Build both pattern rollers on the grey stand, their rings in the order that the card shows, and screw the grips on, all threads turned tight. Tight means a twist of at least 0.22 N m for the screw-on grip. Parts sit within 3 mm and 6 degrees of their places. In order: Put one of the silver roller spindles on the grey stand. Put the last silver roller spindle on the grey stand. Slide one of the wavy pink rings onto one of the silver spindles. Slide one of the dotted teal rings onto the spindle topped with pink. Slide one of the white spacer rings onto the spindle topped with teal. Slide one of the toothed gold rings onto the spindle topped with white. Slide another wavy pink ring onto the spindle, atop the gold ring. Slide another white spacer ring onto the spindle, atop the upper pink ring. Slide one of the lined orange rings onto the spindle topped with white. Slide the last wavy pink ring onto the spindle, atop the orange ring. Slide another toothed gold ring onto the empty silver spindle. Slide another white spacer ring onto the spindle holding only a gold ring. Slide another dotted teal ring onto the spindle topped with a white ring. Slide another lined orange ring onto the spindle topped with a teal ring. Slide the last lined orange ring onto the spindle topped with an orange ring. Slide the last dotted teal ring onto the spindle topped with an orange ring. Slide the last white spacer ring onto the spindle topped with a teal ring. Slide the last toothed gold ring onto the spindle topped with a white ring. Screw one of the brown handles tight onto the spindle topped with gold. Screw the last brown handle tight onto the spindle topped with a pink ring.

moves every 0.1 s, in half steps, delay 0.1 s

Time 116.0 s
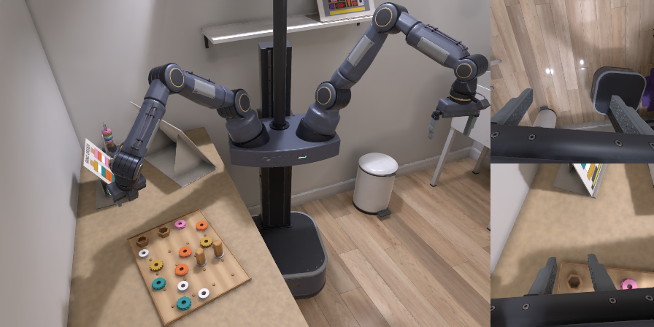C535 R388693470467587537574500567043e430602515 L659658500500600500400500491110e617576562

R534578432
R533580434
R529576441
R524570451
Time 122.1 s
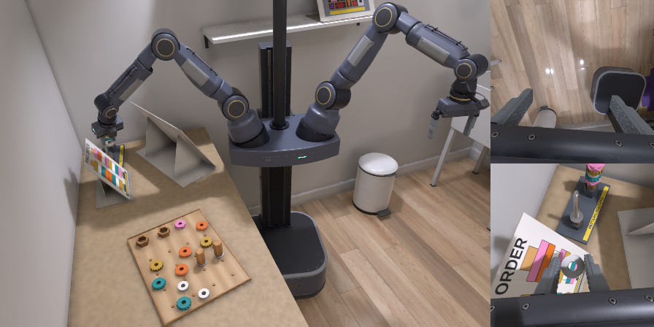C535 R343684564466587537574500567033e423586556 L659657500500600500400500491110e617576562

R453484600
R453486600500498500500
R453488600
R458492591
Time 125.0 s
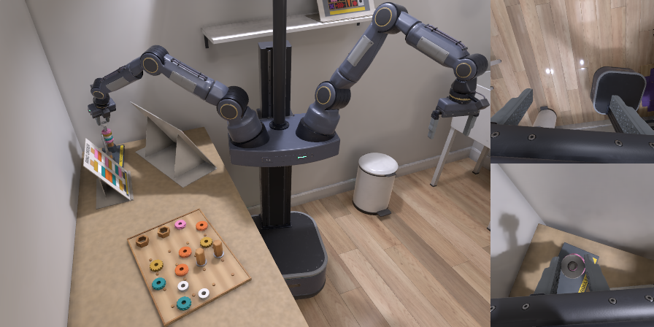C535 R317691617466587537573500568033e406607578 L659657500500600500400500491110e617576562

R502524501500500500513
R502510501
R502504501
hold
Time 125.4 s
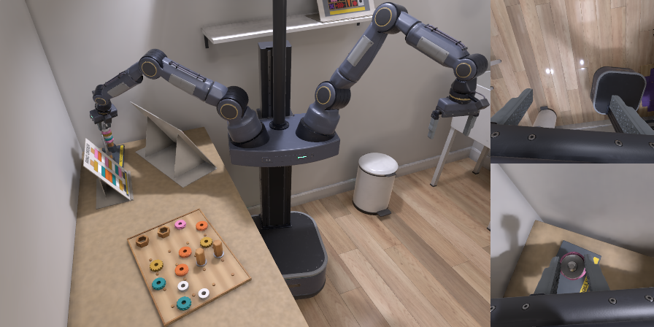C535 R317698617466587537573500568033e404610578 L659657500500600500400500491110e617576562

hold
hold
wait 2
R502486501
R503472499500500500508
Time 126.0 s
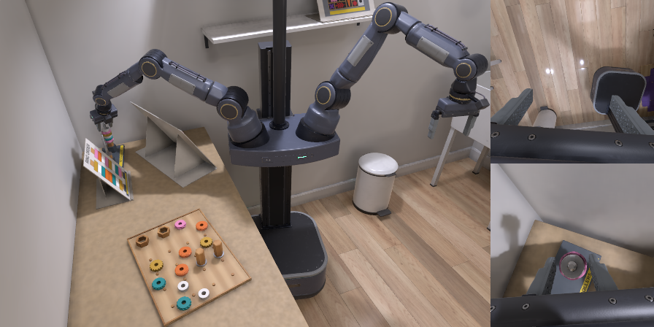C535 R317698617466587537573500568046e404610578 L659657500500600500400500491110e617576562

R513450489
R528440474
R545450454
R560470439
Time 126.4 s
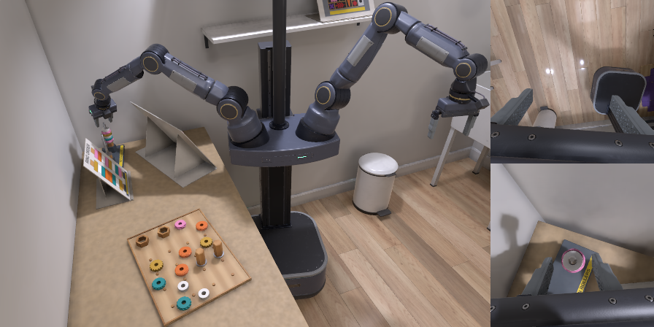C535 R320689614466587537573500568054e408603576 L659657500500600500400500491110e617576562

R557486440
R551496448
R553502447500500500500
R561502437
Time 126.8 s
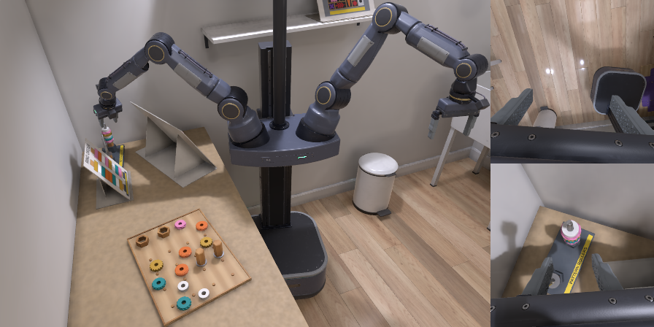C535 R331685602466587537573500568054e416592568 L659657500500600500400500491110e617576562

R568502428
R572506425
R573508423500498500500
R576512421
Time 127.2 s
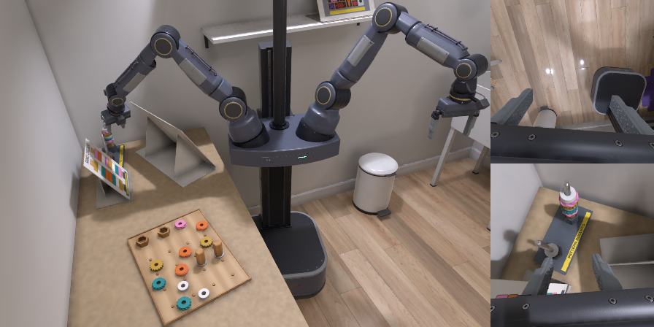C535 R345686587465586537573500568054e424584561 L659657500500600500400500491110e617576562

R575512424e533478488
R575514422
R573514423
R573514423499500497500
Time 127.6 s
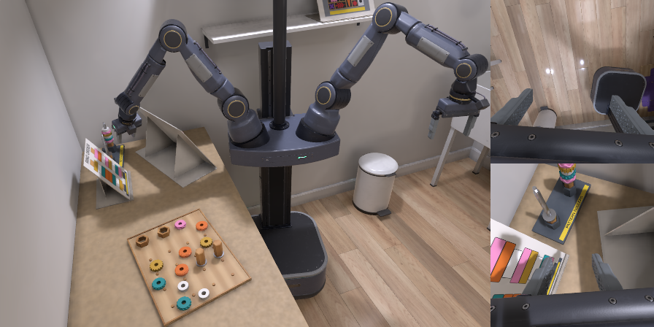C535 R361689571465586536572500569054e432579558 L659657500500600500400500491110e617576562

R574516421
R573516423
R575516422
R575514424500500500500
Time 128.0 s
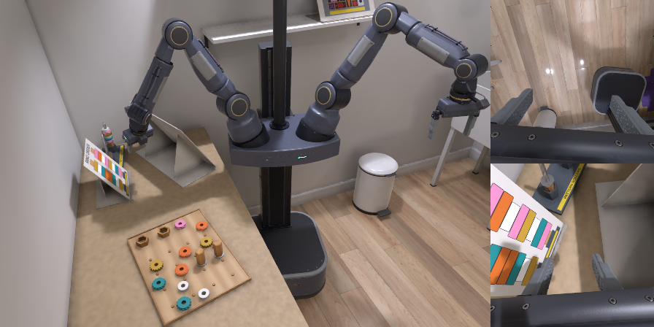C535 R376692554465587536572500569054e436577555 L659657500500600500400500491110e617576562

R575514424
R575516424
R574516421
R573516423
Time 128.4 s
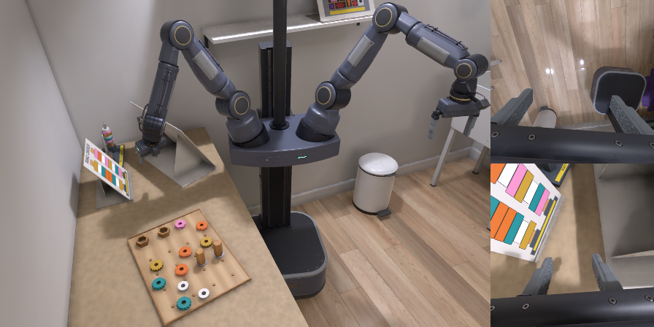C535 R391695538465586536572500569054e436578550 L659657500500600500400500491110e617576562

R573514423498498499500
R572514425
R572518425
R571522427e491530441
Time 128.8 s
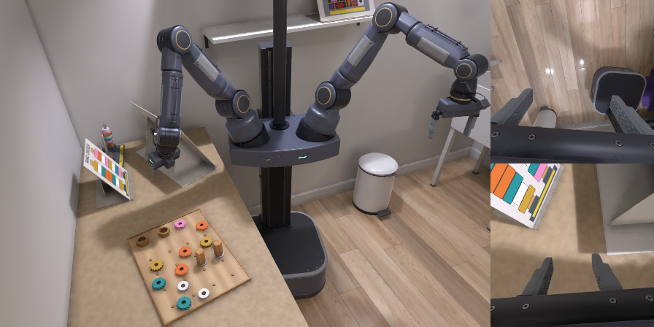C535 R407698521465587536572500570054e435581541 L659657500500600500400500491110e617576562

R572524425
R571528427
R571532427
R571536427500498500500
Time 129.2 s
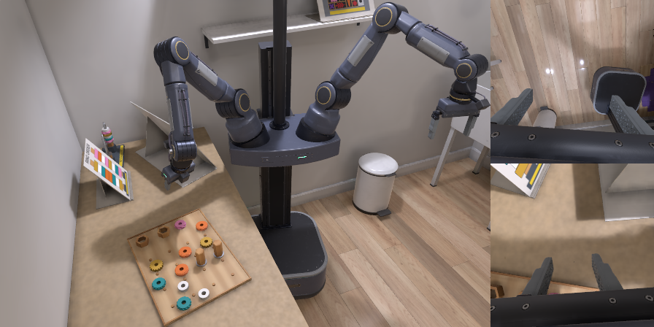C535 R422703505465587536572500570054e434588528 L659657500500600500400500491110e617576562

R568538428
R566540431
R561544437
R554544445
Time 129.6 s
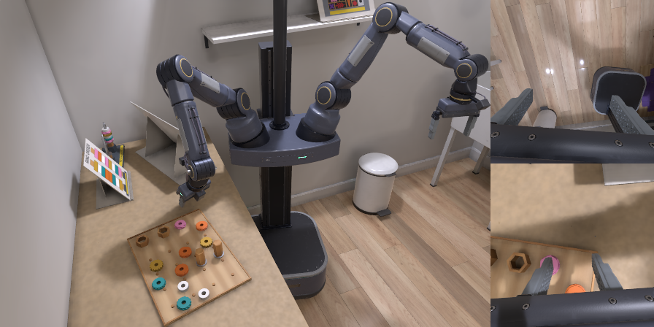C535 R436711489465586536571500570054e438598512 L659657500500600500400500491110e617576562

R534536466
R518526483
R505514496
R500504500
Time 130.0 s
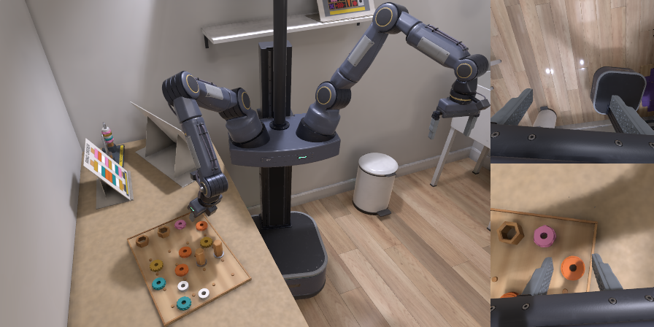C535 R445719481464586536571500570054e443606502 L659657500500600500400500491110e617576562

hold
hold
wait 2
R498500504
hold
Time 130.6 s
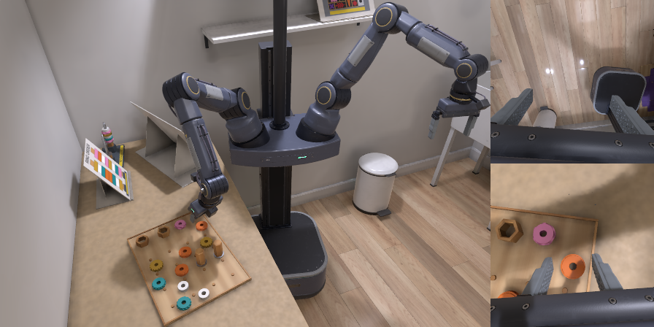C535 R445720481465587535571500570054e443607502 L659657500500600500400500491110e617576562

hold
R499498502
hold
R499500502
R500508500e493512496
R499518497
R499532497
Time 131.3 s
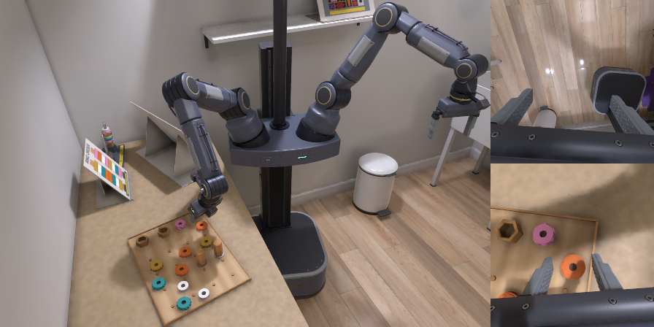C535 R445720481465587535571500570054e442608502 L659657500500600500400500491110e617576562

R500540500
R501534503
R500522500500500500460
R500512500500500500460
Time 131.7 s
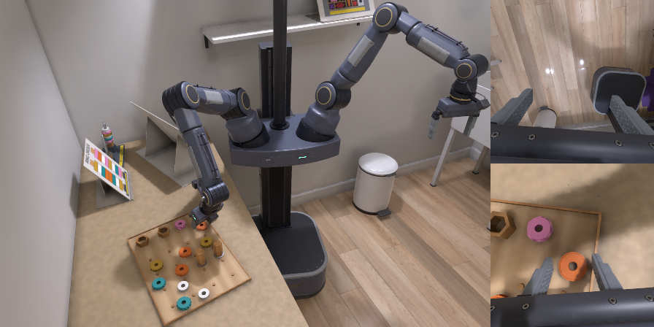C535 R445728480465586536571500570054e442613499 L659657500500600500400500491110e617576562

R499506502500500500460
hold
R499500502498500499460
R499500502498500499490
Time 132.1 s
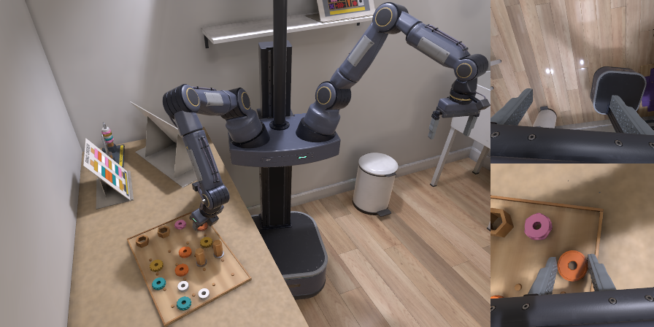C535 R445729480465586536571500570043e442615498 L659657500500600500400500491110e617576562

R499500502500500500490
R499500502500500500490
hold
hold
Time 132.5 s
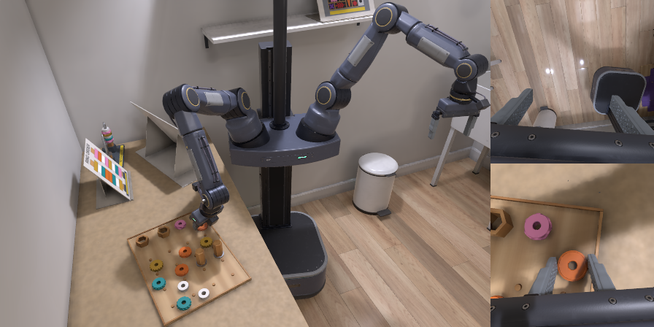C535 R445729480465587536571500570043e442614498 L659657500500600500400500491110e617576562

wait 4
R499486502
R497472505
R488462514
R473460529
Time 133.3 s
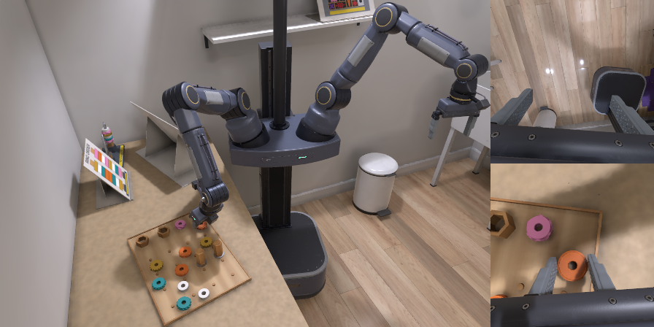C535 R445727480465587535571500570043e442612499 L659657500500600500400500491110e617576562

R453462550
R435466570
R428470579
R427474581
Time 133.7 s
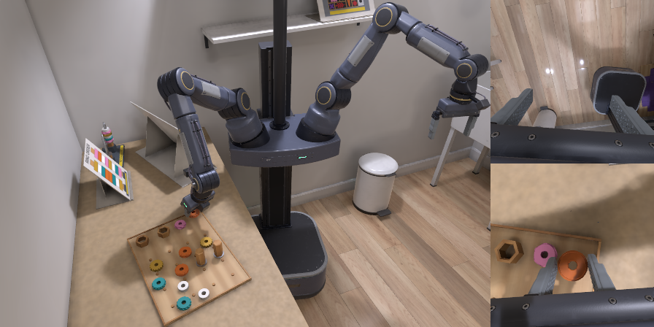C535 R436719490465587535571500570043e437603508 L659657500500600500400500491110e617576562

R425474580
R426474579e474466566
R424474582502502501500
R427474581
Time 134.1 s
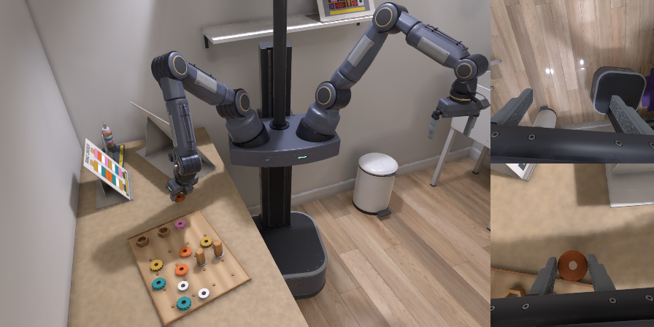C535 R420714506465587535571500570043e432594522 L659657500500600500400500491110e617576562

R425474580
R425474580
R428474579
R425474580
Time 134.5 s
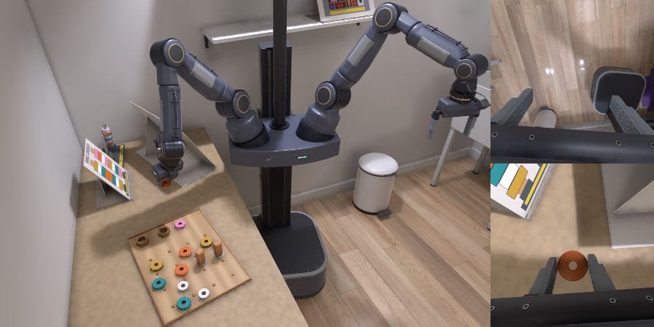C535 R405709523465587536572500570043e430587535 L659657500500600500400500491110e617576562

R427474581
R425474580
R426474579
R426474579500502500500
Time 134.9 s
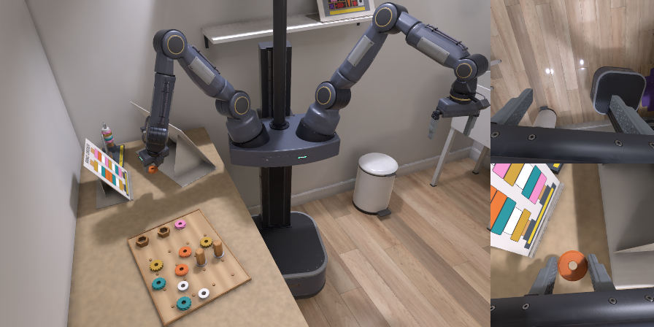C535 R389704540465587536572500570043e431583546 L659657500500600500400500491110e617576562

R425474580
R428476579
R426474583
R427474581
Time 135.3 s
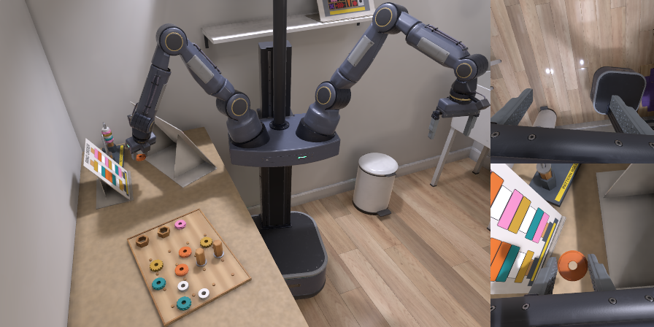C535 R374699556466587537572499569043e430581552 L659657500500600500400500491110e617576562

R428474579
R426474579
R426474579
R425474580
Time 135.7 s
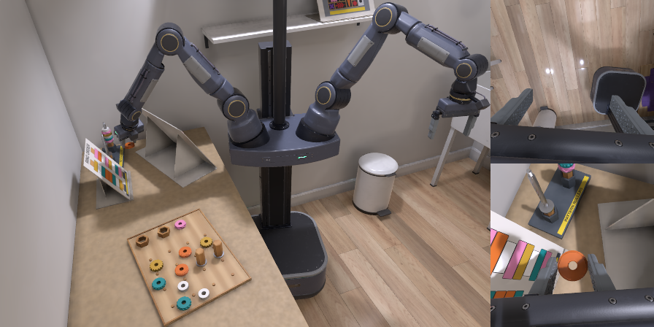C535 R358693573466587536573500569043e428582557 L659657500500600500400500491110e617576562

R427476581e471520537
R428476579
R428474579499502502500
R428474579
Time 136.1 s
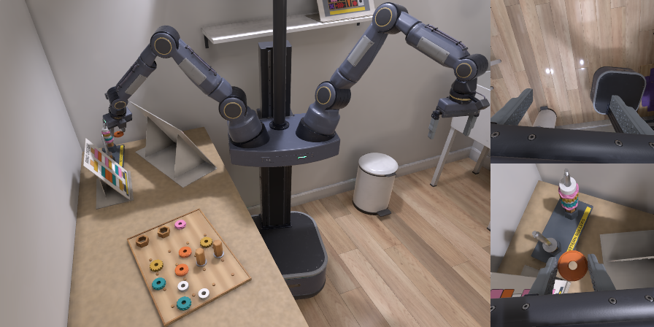C535 R343688589466587537572499569043e422586564 L659657500500600500400500491110e617576562

R427474581
R425476580
R432484572
R440490565
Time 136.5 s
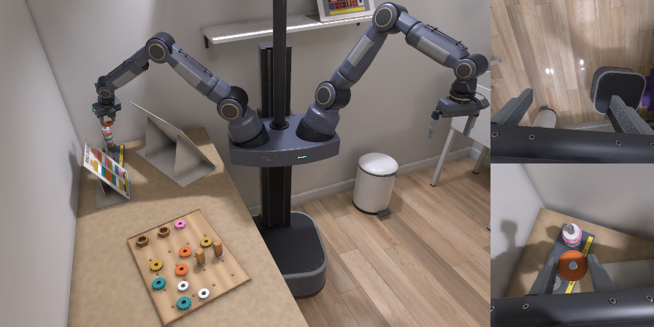C535 R327683606466587536573500568043e414594573 L659657500500600500400500491110e617576562

R458500548
R477508526
R493506510
R498500504
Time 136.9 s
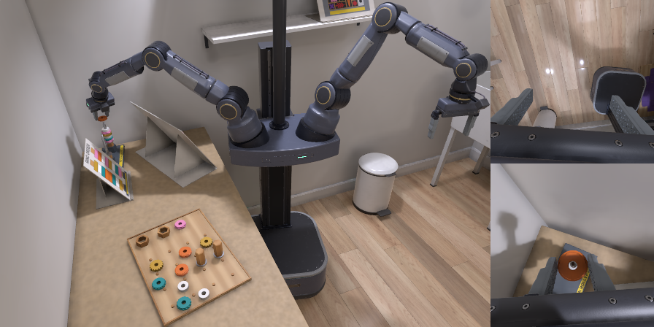C535 R317683616466587536573500568043e408603579 L659657500500600500400500491110e617576562

R502498501
hold
hold
R503508499
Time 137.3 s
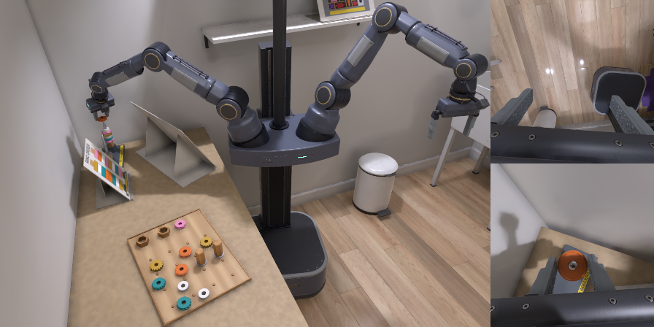C535 R317684617466587536573500568043e408604579 L659657500500600500400500491110e617576562

R503522499
R503536499
R501542498
R503538499
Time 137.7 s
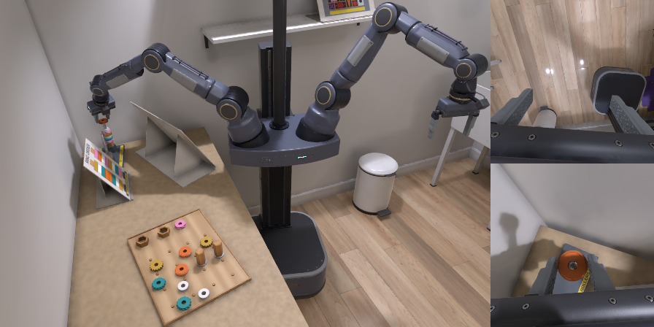C535 R317688617466587536573500568043e407605579 L659657500500600500400500491110e617576562

R502530501500500500513
R502518501
R502508501
hold
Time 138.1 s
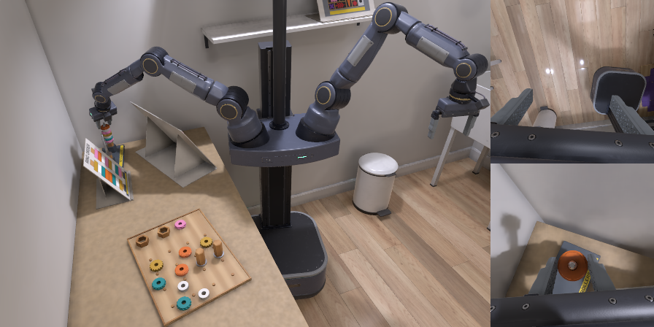C535 R317695616466587536573500568043e405608579 L659657500500600500400500491110e617576562

R502498501
hold
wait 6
R503498499
hold
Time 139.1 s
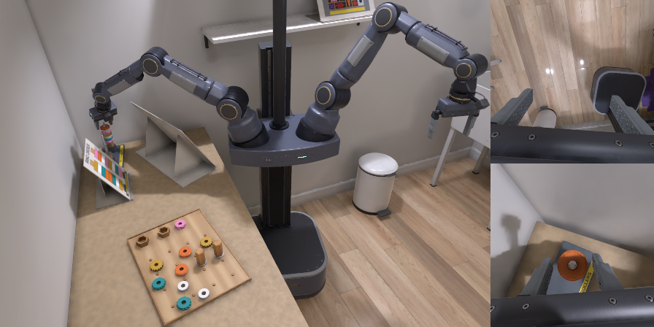C535 R317695616466587536573500568056e405608579 L659657500500600500400500491110e617576562

hold
hold
R502486501
R503470499
R515450485
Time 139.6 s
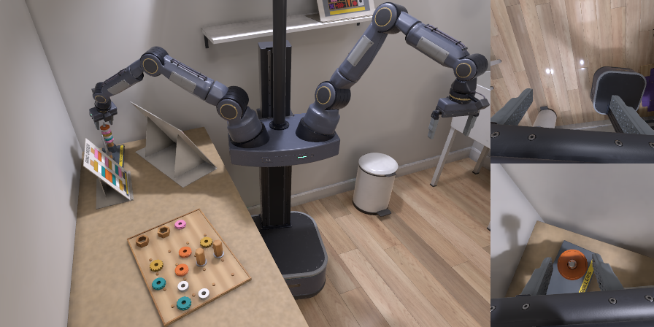C535 R318694616466587536573500568056e406608579 L659657500500600500400500491110e617576562

R529440468500498500500
R545450445500494500500
R556472433500490500500
R553490435500490500500
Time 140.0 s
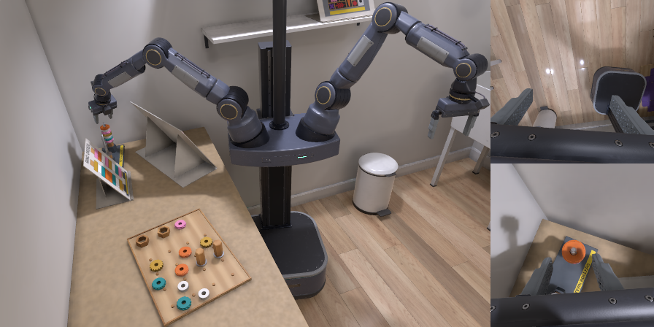C535 R323683610465586536572500570056e412597575 L659657500500600500400500491110e617576562

R547496441501492498500
R552502437499492497500
R561504424498490499500
R568506416500490500500
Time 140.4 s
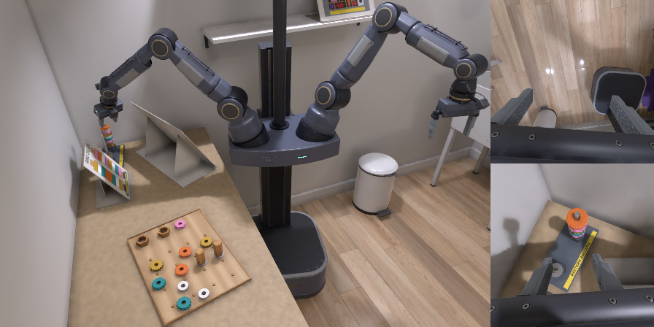C535 R334682596463587534567500575056e420588569 L659657500500600500400500491110e617576562

R572510412500490500500
R570514415500490500500
R570516415498488499500
R569516412498488499500
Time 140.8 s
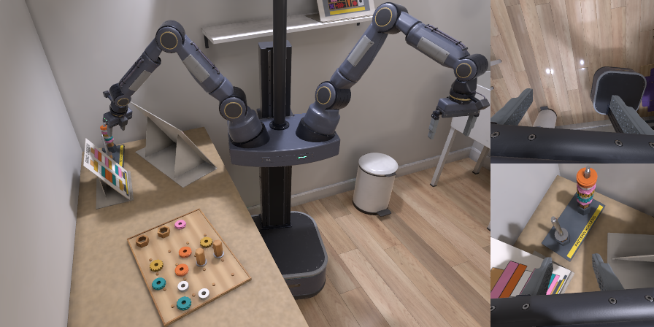C535 R348684578460586531561500579056e429581562 L659657500500600500400500491110e617576562

R571518413501490498500
R569520414501490498500
R568520416500490500500
R569520414498488499500e509496496
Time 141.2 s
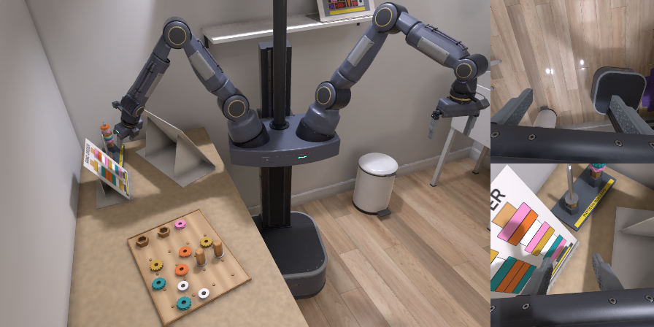C535 R363688559458586527554500584056e435577558 L659657500500600500400500491110e617576562

R571520413498488499500
R569520417500490500500
R569520412500490500500
R569520412500488500500
